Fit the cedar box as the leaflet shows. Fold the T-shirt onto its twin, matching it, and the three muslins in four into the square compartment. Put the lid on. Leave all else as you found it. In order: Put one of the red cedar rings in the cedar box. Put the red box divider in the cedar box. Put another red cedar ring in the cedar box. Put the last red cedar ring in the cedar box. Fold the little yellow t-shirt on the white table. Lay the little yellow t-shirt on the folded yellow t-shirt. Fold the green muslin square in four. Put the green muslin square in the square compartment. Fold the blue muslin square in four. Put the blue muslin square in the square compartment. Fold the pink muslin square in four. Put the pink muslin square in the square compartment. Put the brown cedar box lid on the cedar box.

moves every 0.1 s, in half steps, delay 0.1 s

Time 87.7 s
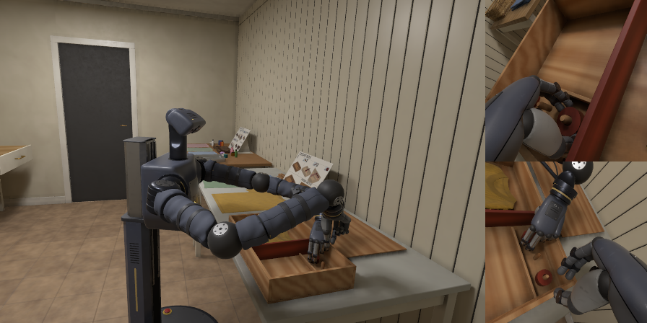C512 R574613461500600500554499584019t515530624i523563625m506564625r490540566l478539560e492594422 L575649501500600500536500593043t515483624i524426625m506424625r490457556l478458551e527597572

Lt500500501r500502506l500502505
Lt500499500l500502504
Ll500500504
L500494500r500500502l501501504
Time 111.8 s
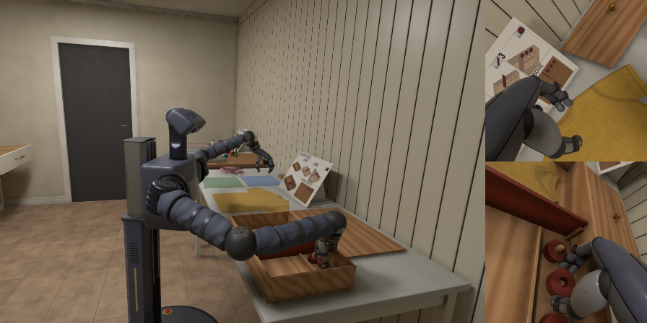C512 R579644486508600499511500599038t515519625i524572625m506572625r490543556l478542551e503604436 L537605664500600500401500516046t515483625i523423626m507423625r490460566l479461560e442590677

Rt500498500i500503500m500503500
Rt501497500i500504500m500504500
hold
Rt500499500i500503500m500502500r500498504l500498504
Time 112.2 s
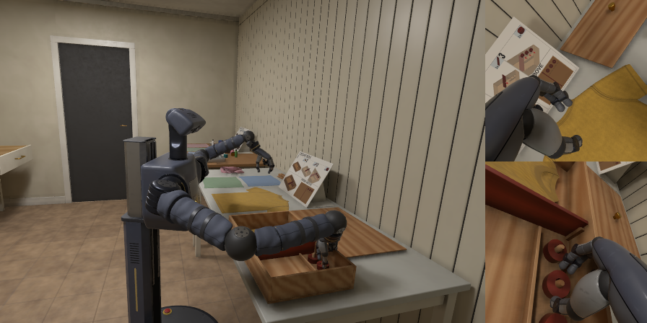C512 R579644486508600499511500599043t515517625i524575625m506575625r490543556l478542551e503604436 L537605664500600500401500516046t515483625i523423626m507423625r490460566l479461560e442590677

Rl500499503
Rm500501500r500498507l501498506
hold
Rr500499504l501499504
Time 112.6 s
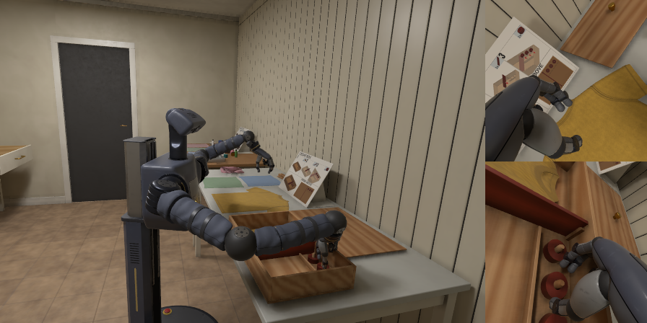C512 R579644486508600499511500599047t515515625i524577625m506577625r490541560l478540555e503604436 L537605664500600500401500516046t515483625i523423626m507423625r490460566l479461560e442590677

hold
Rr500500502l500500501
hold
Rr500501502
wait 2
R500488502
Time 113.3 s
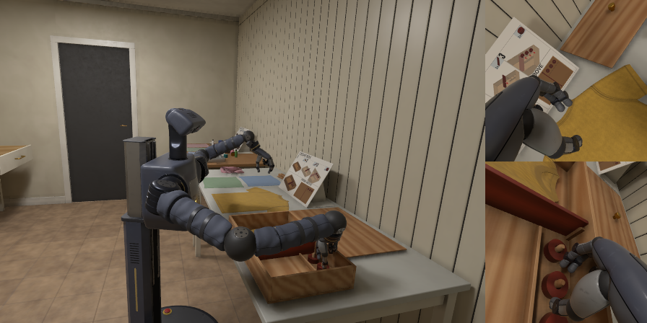C512 R579644486508600499511500599047t515515625i524577625m506578625r490540565l479539559e503604436 L537605664500600501401500516046t515483625i523423626m507423625r490460566l479461560e442590677

R500472502
R500456500
R498446500e504470497
R498442498l500500501e501466496
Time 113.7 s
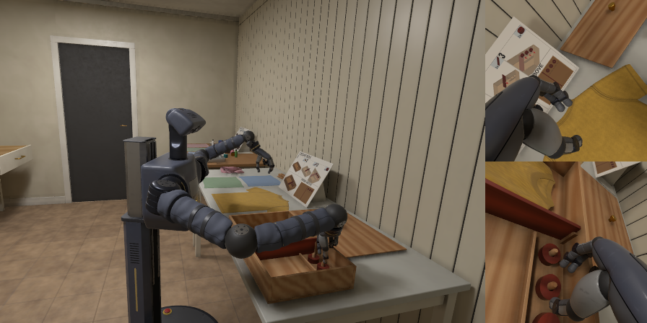C512 R579637486508600499511500599047t515515625i524577625m506578625r490541566l479539559e503602436 L537605664500600500401500516046t515483625i523423626m507423625r490460566l479461560e442590677

R498440498
R494440501
R488438502
R476440504500504500500
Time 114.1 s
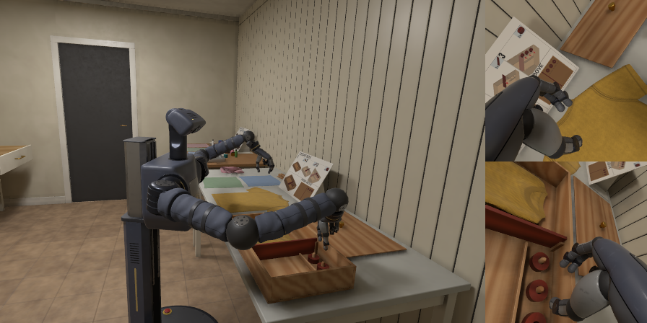C512 R578624486508600499511500599047t515515625i524577625m506578625r490541566l478539559e504595435 L537605664500600500401500516046t515483625i523423626m507423625r490460566l479461560e442591677

R463442509502506502500
R442454515503508504500
R427468521501512504500e464492456
R419478523501512504500e459494455
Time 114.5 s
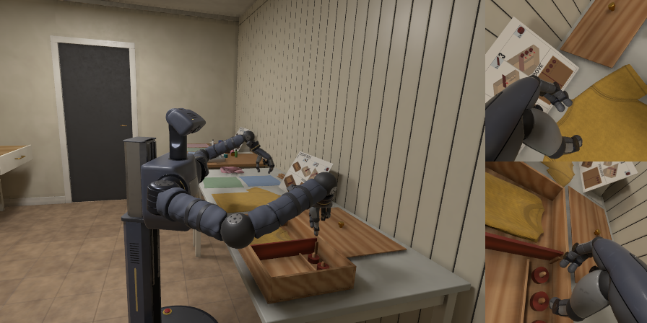C512 R568613489506600499516500599047t515515625i524577625m506578625r490541566l478539559e500591430 L537605664500600500401500516046t515483625i523423626m507423625r490460566l479461560e442590677

R415480526501512504500e460494458
R415484526501514506500e461494462
R413484524501514506500
R415482526503512506500
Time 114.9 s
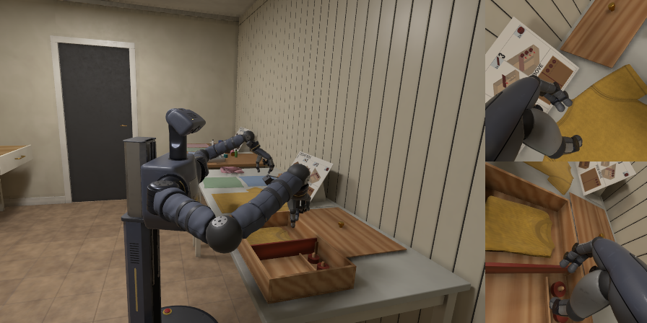C512 R546608495503600499528500596047t515515625i524577625m506578625r490541566l478539559e489589419 L537605664500600500401500516046t515483625i523423626m507423625r490460566l479461560e442590677

R417484525503512506500
R434488518501510504500
R455492512501506504500
R479496506500504502500
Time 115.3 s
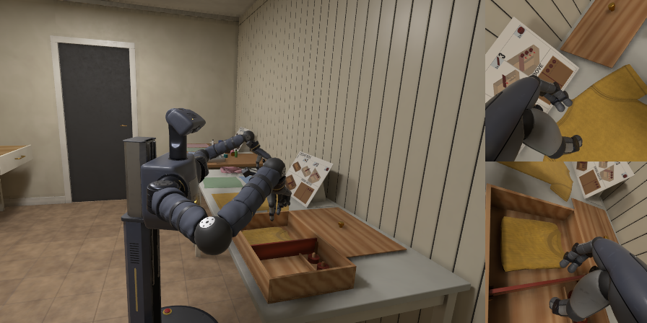C512 R532606499501600500534500594047t515515625i524577625m506578625r490541566l478539559e485588416 L537605664500600500401500516046t515483625i523423626m507423625r490460566l479461560e442590677

hold
R500500500
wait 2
B500500496
B500500488
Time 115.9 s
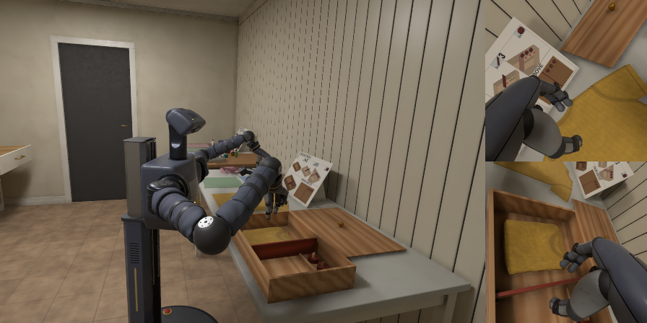C512 R531605499500600500536500593047t515515625i524577625m506578625r490541566l478539559e484588415 L537605664500600500401500516046t515483625i523423626m507423625r490460566l479461560e442590677

B500500478
B500500469
L502498498 B500500462
R500500498 L501500498 B500500455
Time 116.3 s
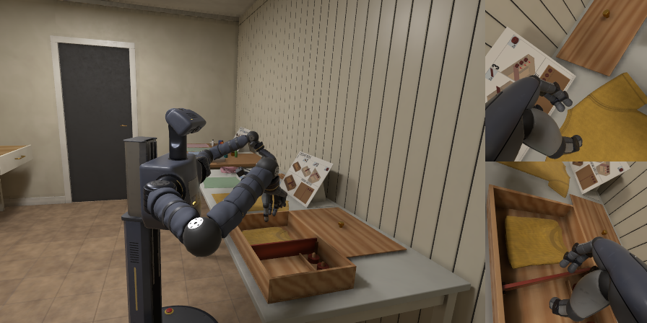C512 R527605491500600500543500590047t515515625i524577625m506578625r490541566l478539559e473588410 L546605655500600500403500523046t515483625i523423626m507423625r490460566l479461560e455590675

R499500498 B500500448
L499500498 B500500441
B500500435
R499500498 L501498497 B500500430
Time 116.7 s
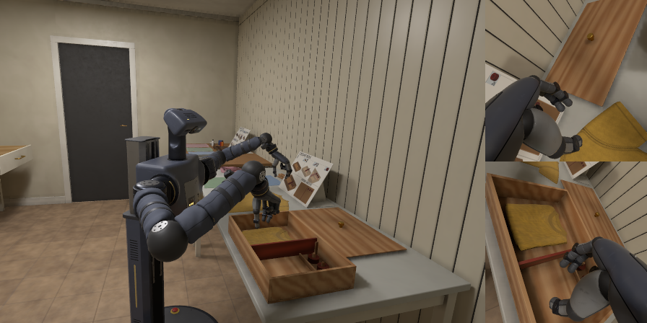C512 R519605477500600500555500584047t515515625i524577625m506578625r490541566l478539559e456588405 L561605637500600500407500537046t515483625i523423626m507423625r490460566l479461560e472590670

B500500427
B500500424
B500500421
B500500419
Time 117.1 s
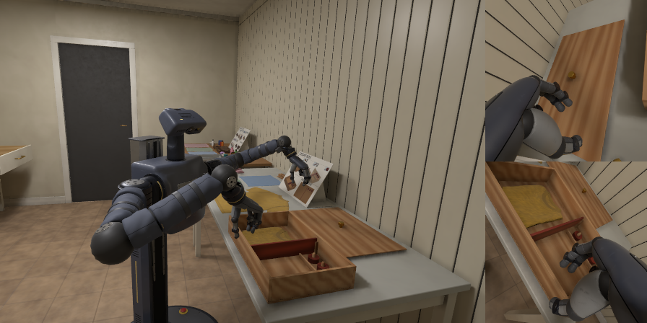C512 R500605455500600500574500567047t515515625i524577625m506578625r490541566l478539559e416588402 L582605598500600501420500559046t515483625i523423626m507423625r490460566l479461560e507590651

B500500419
B500500420
B500500422
B500500424
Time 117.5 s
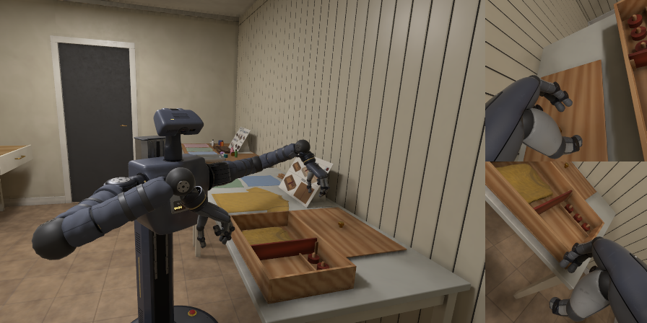C512 R480605440500600500587500549047t515515625i524577625m506578625r490541566l478539559e390588406 L590605563500600501434499576046t515483625i523423626m507423625r490460566l479461560e526590633

B500500428
B500500432
B500500437
B500500443
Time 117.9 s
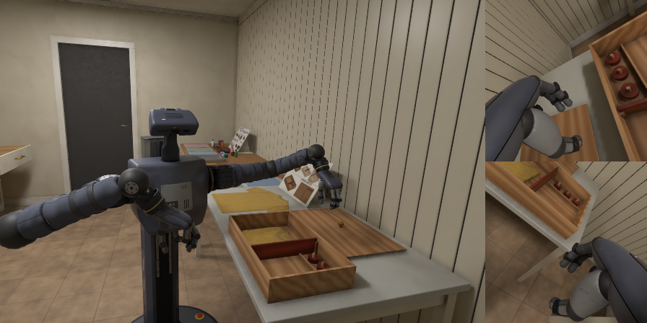C512 R453605430500600500597500526047t515515625i524577625m506578625r490541566l478539559e355588420 L591605521500600501455499589046t515483625i523423626m507423625r490460566l479461560e547590602

L499500502 B500500450
B500500457
L501500503 B500500464
B500500472
